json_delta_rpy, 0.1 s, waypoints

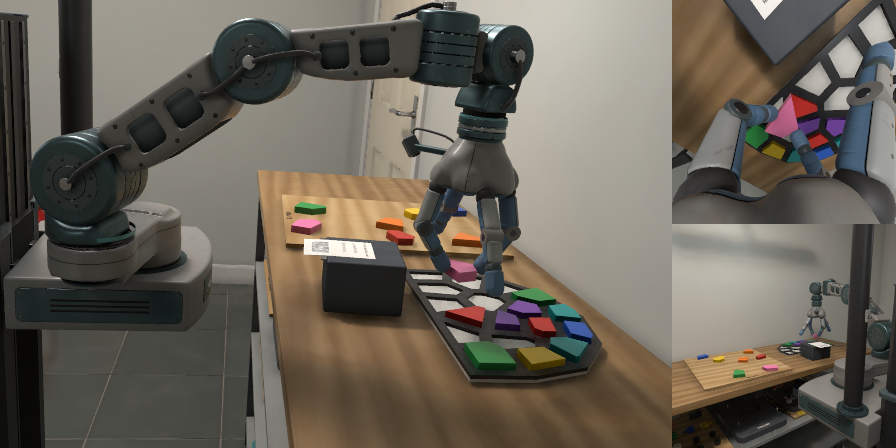R 500 -251 102, -1 1 -100, 100 -1 -1, 31, tips 0 -24 158, 119 0 143, 0 26 158, -114 0 146. Base. Camera 187 -1038 359, 17 95 -26, 98 -15 9

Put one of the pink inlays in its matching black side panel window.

{"arm": {"position": {"x": 0.5, "y": -19.9, "z": -18.9}, "rotation": {"roll": -0.4, "pitch": -0.3, "yaw": -4.9}, "grip": 0.11, "thumb": {"thumb_x": 0.0, "thumb_y": 2.2, "thumb_z": -1.2}, "index": {"index_x": 1.5, "index_y": 0.0, "index_z": -1.0}, "middle": {"middle_x": 0.0, "middle_y": -5.9, "middle_z": -2.0}, "ring": {"ring_x": 0.0, "ring_y": 0.0, "ring_z": -0.1}}, "base": {"forward": 0.3, "left": 0.0, "turn_left": -0.1}}
